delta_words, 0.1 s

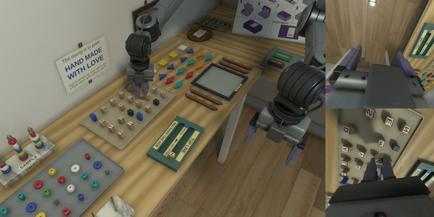R -85 641 729, -1 100 0, 100 1 -8, 19. L 266 509 361, 0 100 0, -80 0 60, 94. Base. Camera 725, 0 71 70, 100 1 0

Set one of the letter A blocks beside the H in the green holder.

R right 22 near 42 ccw 26 close 8 L right 0 B500500500
